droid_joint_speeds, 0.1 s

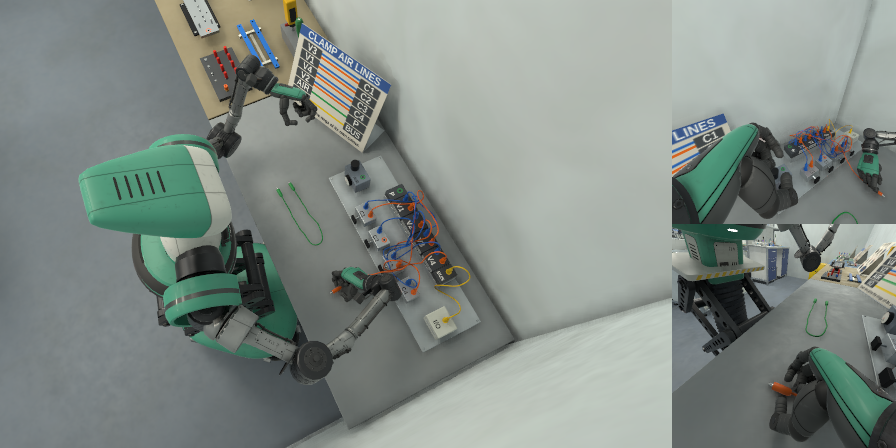R joints 82 46 -95 78 126 -89 -70, 401 -193 16, -48 -15 -86, -30 96 0, 13, tips 17 27 106, 17 67 108, 6 44 74, -10 41 66, -22 39 60. L joints 27 34 32 129 83 -99 34, 411 257 324, 8 -70 -71, -98 9 -20, 12, tips 17 -28 106, 17 -67 108, 7 -44 74, -10 -40 66, -21 -39 59. Torso joints 230. Base. Camera 304 -496 1425, 10 35 -93, 96 -27 0

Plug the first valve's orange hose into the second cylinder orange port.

[-0.04, -0.01, 0.01, 0.03, 0.00, 0.09, 0.08, 0.86, 0.000, 0.000, 0.000, 0.000, 0.000, 0.000, 0.000, 0.000, 0.000, 0.000, 0.000, 0.000, 0.000, 0.000, 0.000, 0.00, 0.00, 0.00, 0.00, 0.00, 0.00, 0.00, 0.87, 0.000, 0.000, 0.000, 0.000, 0.000, 0.000, 0.000, 0.000, 0.000, 0.000, 0.000, 0.000, 0.000, 0.000, 0.000, 0.000, 0.000, 0.000, 0.00]
